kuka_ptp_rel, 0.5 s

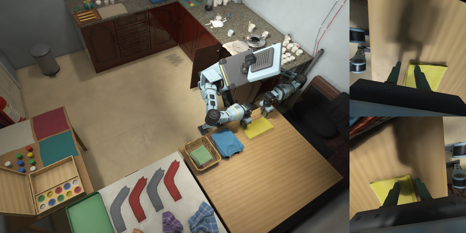R joints 129 36 -99 127 79 -83 3, 434 -116 788, 18 0 -98, -98 2 -18, 42. L joints 127 35 -96 129 78 -86 4, 420 114 789, 18 1 -98, 98 -1 18, 35. Torso joints 279. Base. Camera 1040 -1101 2361, -49 27 -83, 45 89 3

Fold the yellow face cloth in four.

R: PTP_REL {A1 1.28, A2 0.29, A3 1.60, A4 -0.14, A5 2.97, A6 -1.13, A7 -0.86}
L: PTP_REL {A1 2.03, A2 -0.31, A3 2.56, A4 -0.88, A5 4.79, A6 -2.47, A7 2.46}
